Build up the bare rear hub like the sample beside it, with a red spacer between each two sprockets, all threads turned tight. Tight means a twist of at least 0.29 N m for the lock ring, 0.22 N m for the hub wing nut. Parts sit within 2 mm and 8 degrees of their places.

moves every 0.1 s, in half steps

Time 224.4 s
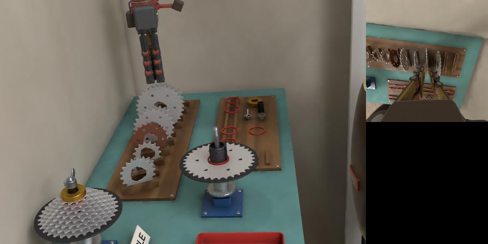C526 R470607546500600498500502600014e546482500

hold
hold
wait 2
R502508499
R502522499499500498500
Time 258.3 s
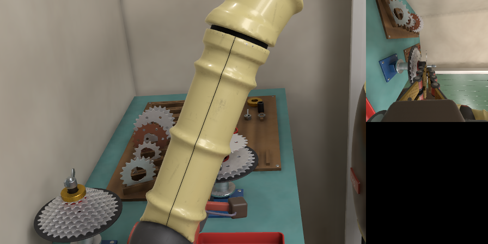C526 R498612441528511595503401510001e534522410

R501496502
R501498502497500502500
R501504502
R501504502
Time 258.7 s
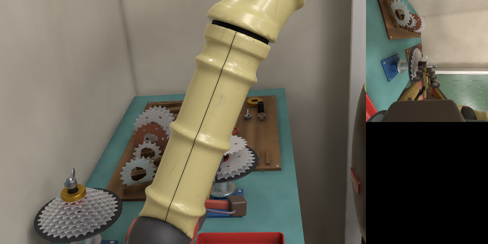C526 R497612441528513595505401512001e535521410

R503506500
R503506500
R501506502
R501506502
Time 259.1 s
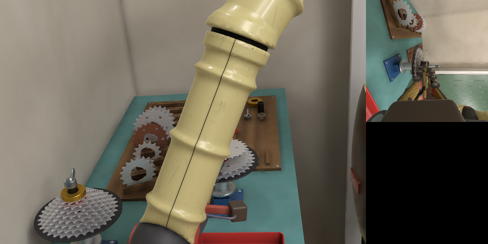C526 R498614441528513595504401512001e534523410

R501508502
R501508502
R501506502
hold
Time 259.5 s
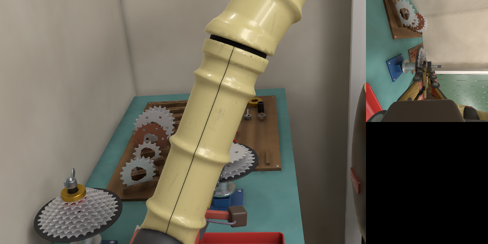C526 R497617441528513595504401512001e534525410

hold
hold
R503496500500498500509
hold
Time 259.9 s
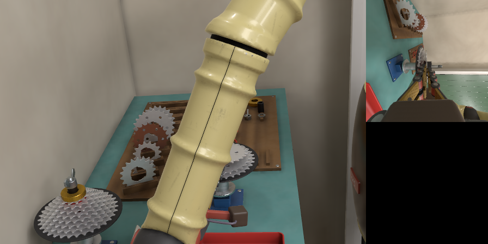C526 R497617441528513595504401513001e534525410

R500496497500500500500
R496494485
R491490472498502501500
R492484466496504505500
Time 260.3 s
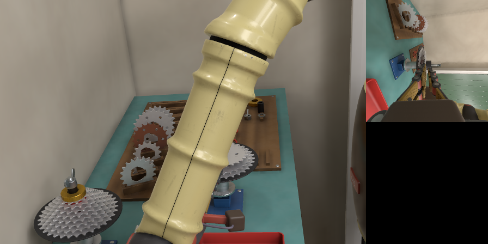C526 R496616436528514595505401513005e534525408

R494470472494510512500
R496446488489516518500
R498430507485520524500
R504426525484524525500
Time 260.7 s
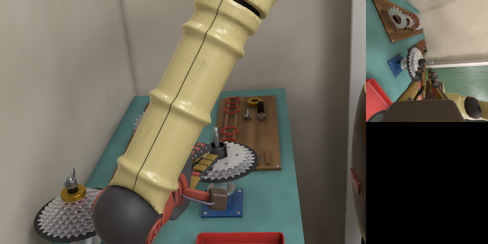C526 R495604434537527589522404520005e535515411

R507434540484524525500
R509448556484524525500
R512464566485524526500
R514478572485524526500
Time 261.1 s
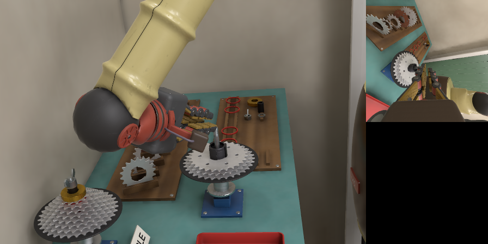C526 R497595447544546577544414526005e540498425

R515486574484522525500
R516492575484522525500
R515492574484522525500
R515494574485522526500
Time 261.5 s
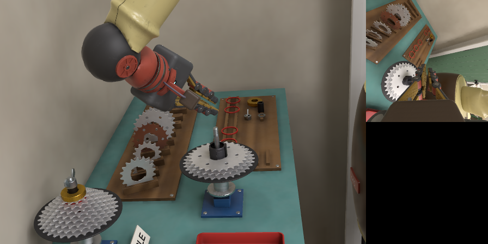C526 R500594463546563562563427527005e547486440

R516494575485522526540
R516494575484522525540
R516496575482522526540
R516504575483522528540
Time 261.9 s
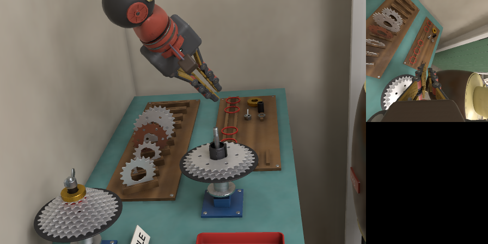C526 R503594480542579545580445522007e557477453

R517514572485522526540
R515528564484522525540
R514542552485522526536
R510554537485522526500
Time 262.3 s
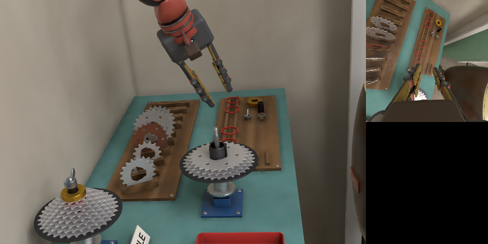C526 R505600492533589530591461514035e565474463

R508560524485522526500
R508566514485522526500
R508568507485522526500
R507568502485522526500
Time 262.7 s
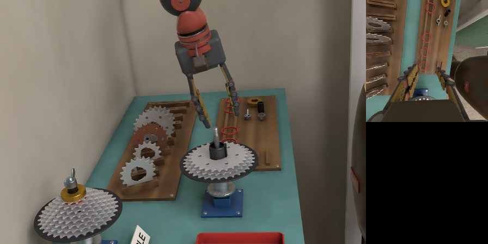C526 R506617496517598513598483500054e568476469

R507566502485522526500
R507564502485522526500
R506556501487518522500
R504544502492510513500
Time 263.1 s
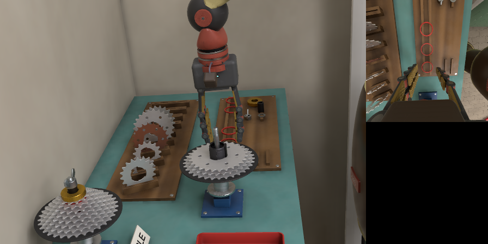C526 R507630496503600502599497487054e569480474

R503528500498504507500
R502512499
R503500498498500501500
hold
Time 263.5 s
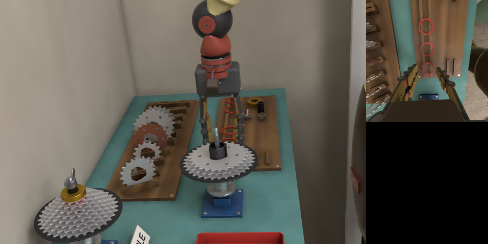C526 R507634496500600500599500485054e568482475

hold
hold
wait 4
R503498498
hold
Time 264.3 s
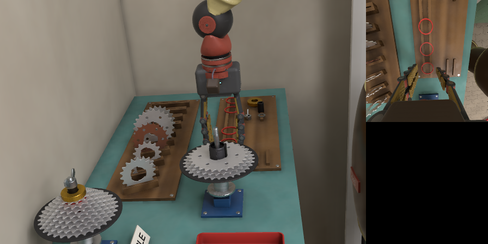C526 R507634496500600500599500485054e568482475

hold
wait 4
R502508499
R503518498
R504524499
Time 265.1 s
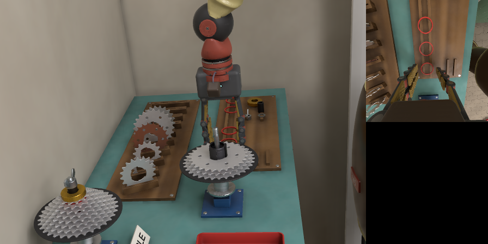C526 R508635496500600500599500485054e566483475

R503520500501500502500
hold
R502500499
hold
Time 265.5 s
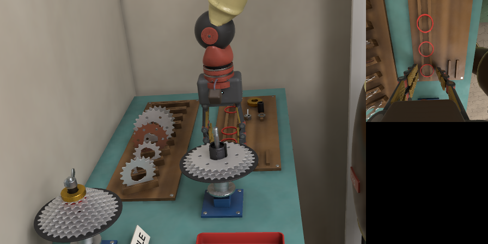C526 R508639496500600500599500485054e565485476

R503498500500500500483
R501496502
hold
hold
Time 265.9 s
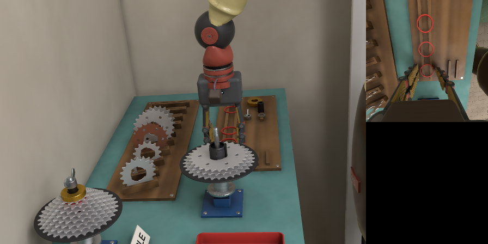C526 R508639496500600500599500485051e565485476

hold
hold
R502498499500500500493
hold
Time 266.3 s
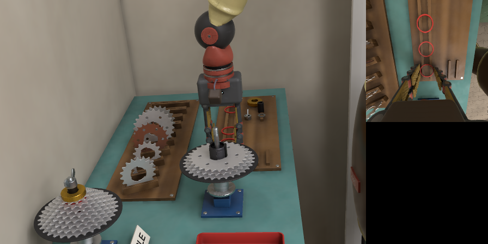C526 R508639496500600500599500485040e565485476

R502494499
R503482500500498500500
R501468502500494500500
R500456500497484500500
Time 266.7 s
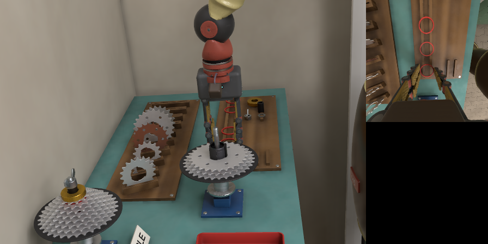C526 R508635496500600500599500489040e567483475

R502450499495472496500
R500448497495466496500
R499446496495466496500
R500448490495464494500
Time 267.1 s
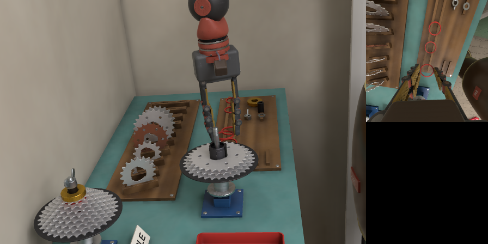C526 R508624495503600497599498514040e571477474

R498448484495464494500
R496450478495464496500
R496452475495464496500
R497456470494464495500
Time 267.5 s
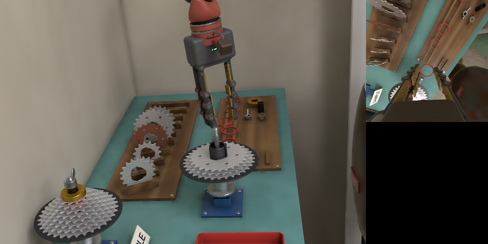C526 R507613490507600495591495541040e574473471

R495458466494464495500
R494464462495466496500
R492466459495466496500
R493470458494464495500
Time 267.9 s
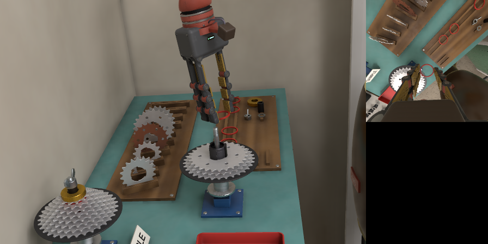C526 R505607482511599494579494561040e575470468

R494472455492464496500
R494472455493464498500
R494472455495464496500
R494472455494466495500
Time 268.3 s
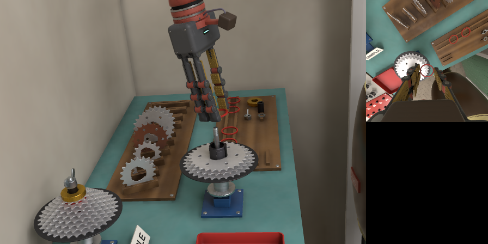C526 R503601472516599494559495581040e574468464

R492472456494466495500
R495474456495464496500
R494478455493464498500e491506484
R494490455493466498500e481512484
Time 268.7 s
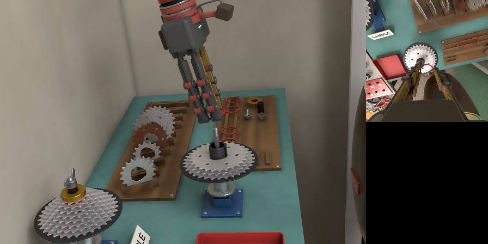C526 R501596460521598496531497595040e573468461

R495508459494468495500
R495528474495476496500
R499544488497486500500
R504546499498494501500
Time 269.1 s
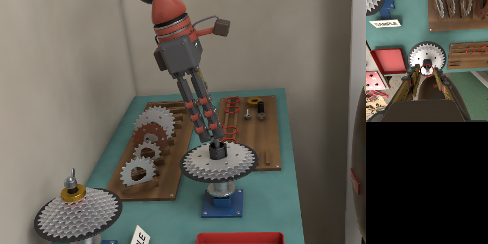C526 R500603455524597497516499599040e567471458

R504536502
R502518503
hold
hold
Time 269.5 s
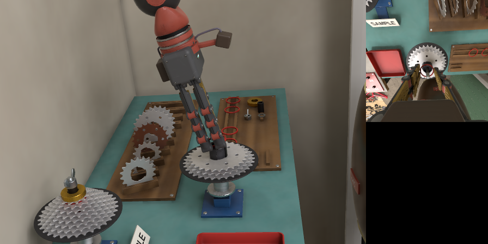C526 R500607455524597497516499599040e565473458

R503498500
hold
hold
R502496503
R504496505
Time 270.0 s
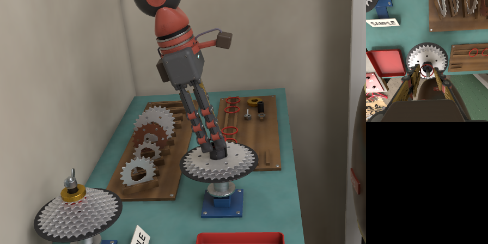C526 R500607455524597497516499599040e565473458

hold
R501498502
R501498502
hold
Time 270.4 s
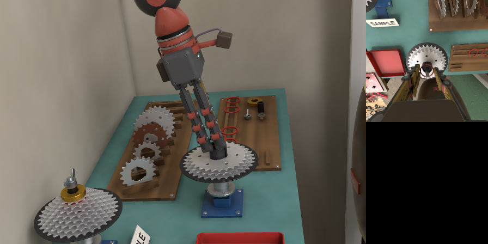C526 R500608455524597497516499599040e565473458

hold
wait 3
R502500503500498500500
R501502504
R502502503
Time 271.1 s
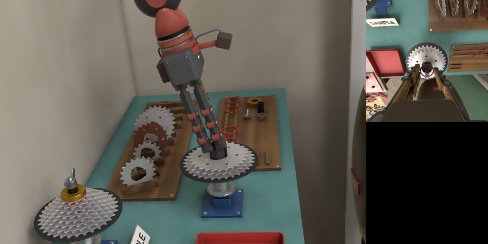C526 R500608456524597497515499599040e564474459

R504502502
R506502501500500503500
R508500501499500508500
R508500501502500516500
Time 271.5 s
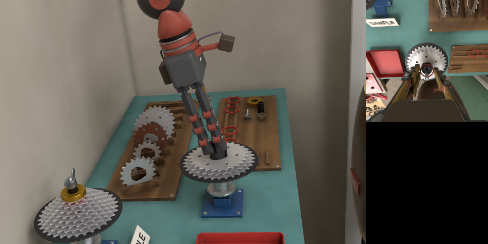C526 R500609456522597497515499599040e566473459

R508500501504500522500
R507502500505500526500
R506504501503500528500
R506510501502500516500
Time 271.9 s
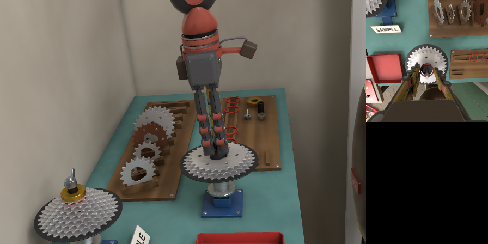C526 R502610455502600500515500599040e577470458

R504516502
R501518502
R501516502
hold
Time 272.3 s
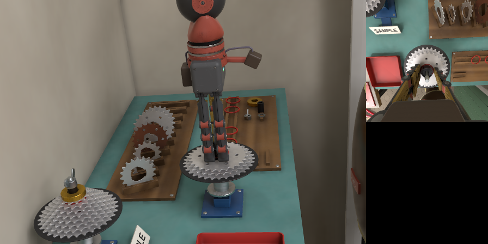C526 R502614455501600500515500599040e576471458

R504498502
hold
hold
hold
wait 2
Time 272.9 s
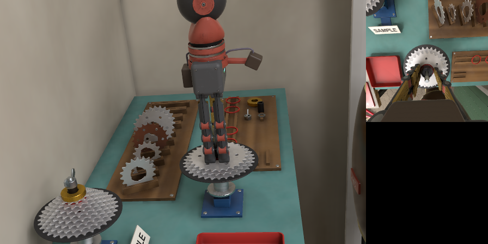C526 R502614455500600500515500599040e576471458

R501496502501500502510
hold
R504498502
hold
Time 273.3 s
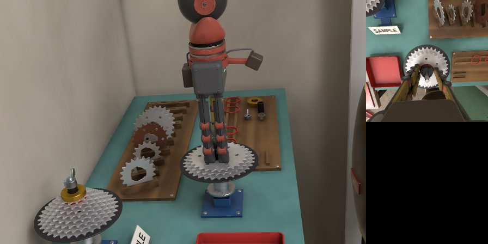C526 R502614455500600501515499599044e576471458

hold
R501496502
R501486502
R501468502
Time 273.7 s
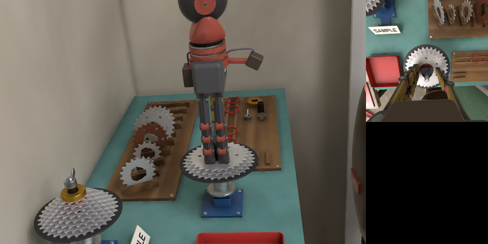C526 R502614455500600501515499599050e577471458

R501442502497496500500
R501416502497494500500
R494402515500494500464
R484406535500492500500
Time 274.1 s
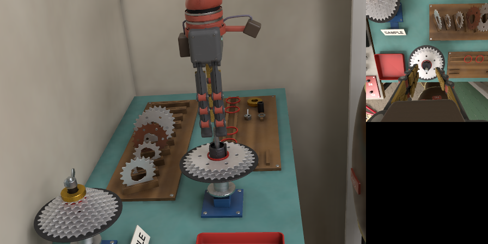C526 R502600456499600500512500599050e585465458

R470434560499492498500
R457476582499492498500
R451512594499494498500
R452528596500494500500
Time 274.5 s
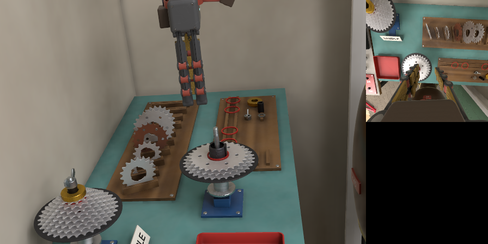C526 R493591472501600498506502600042e579465463

R456530595501492502500
R456530595502492503500
R455532593502492503500
R454534592501492502500
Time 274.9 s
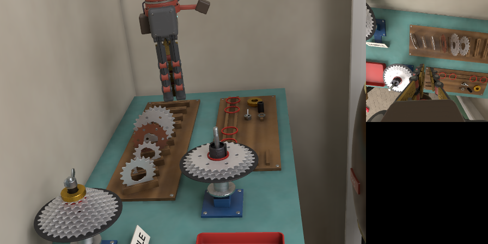C526 R482598493501600498500502600014e566471471

R452534593501492502500
R451532594501492502500
R455532591501492502500
R457532587501494502500
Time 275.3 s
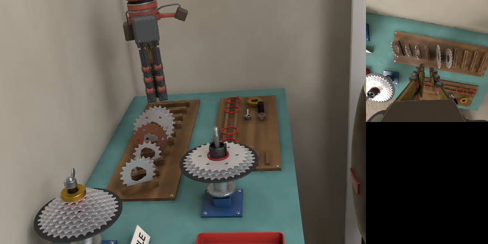C526 R471606513501600497494503600014e553480482

R467532567502494503500
R483532538
R497526512
R500510500
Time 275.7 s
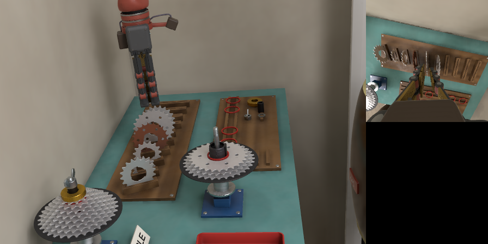C526 R466613522501600497491503600014e547487488

hold
hold
hold
hold
hold
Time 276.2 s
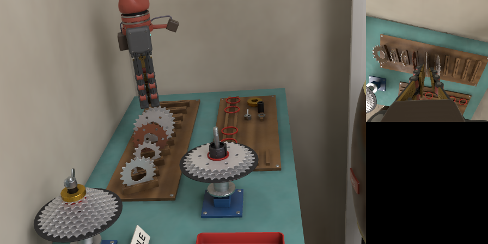C526 R466613522500600498491502600014e547487488

R502496496
hold
hold
hold
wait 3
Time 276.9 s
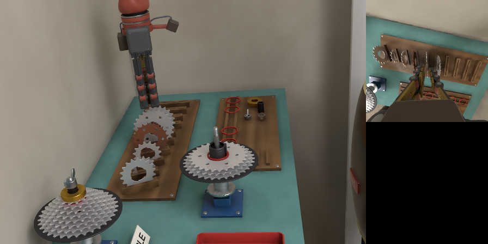C526 R466613522500600498491502600014e547487488

R502510499
R502522499499500498500
R503526498
R502522499498500501500
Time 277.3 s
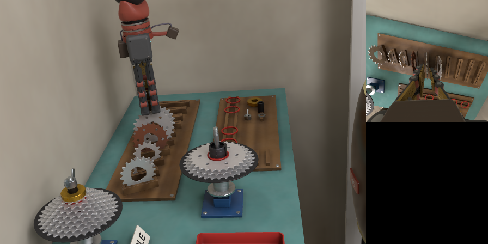C526 R466618522501600497491503600014e545489489

R503512498
hold
hold
R503496498500500500486
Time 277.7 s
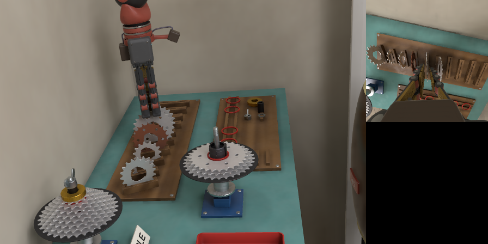C526 R466620522500600497491503600014e545490489

R502498499
hold
hold
hold
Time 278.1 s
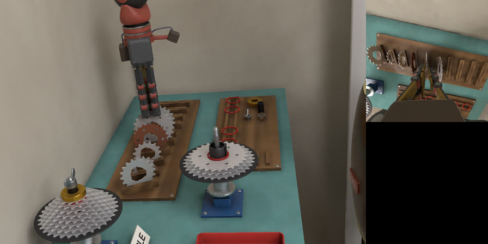C526 R466620522501600497491503600006e545490489

hold
hold
hold
hold
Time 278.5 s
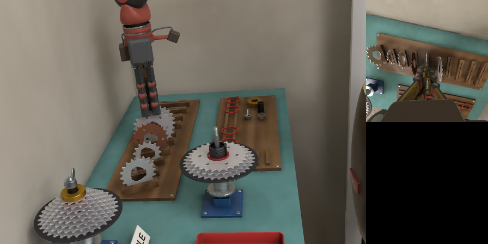C526 R466620522501600497491503600001e545490489

hold
R502492499
R502478499
R502460499503500500500
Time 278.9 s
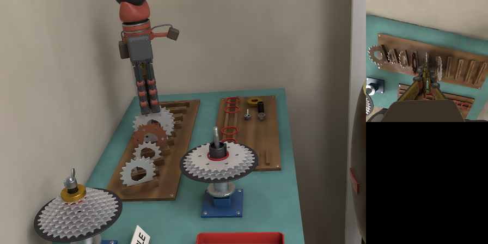C526 R466617522500600497491503600001e546490489

R502442493509502498500
R504432485519504498500
R509430468528506497500
R517436452534506495500
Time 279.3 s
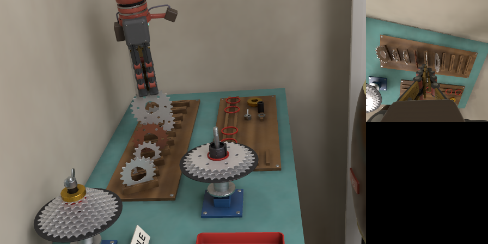C526 R467605519501600509494491599001e551481482

R523450438536506495500
R528464427536508495500
R530478423536508495500
R531486422536508495500
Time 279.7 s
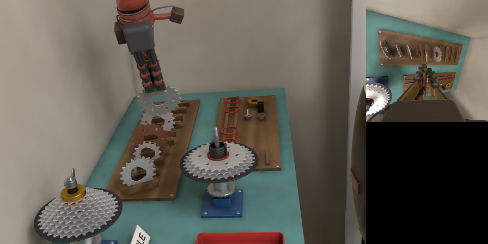C526 R473597502506592539499461592001e556476467

R531490422536508495500
R531490422536508495500
R533492423536508495500
R532494426536508495500
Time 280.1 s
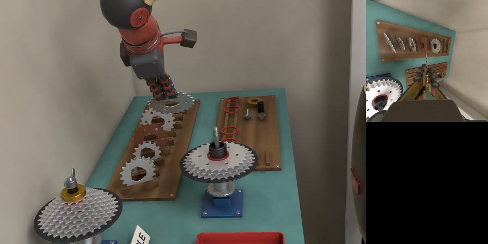C526 R479596487510579560502439580001e556478453

R531494427535508496500
R532496429535508496500
R535496429535508494500
R533498430535508494500
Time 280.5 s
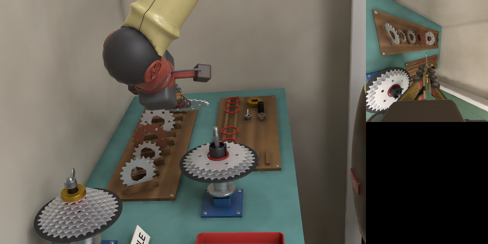C526 R486595468517557580504418557001e551485440

R531498432536508495500
R531500432536508495500
R533500433536508495500
R532502436536508495500
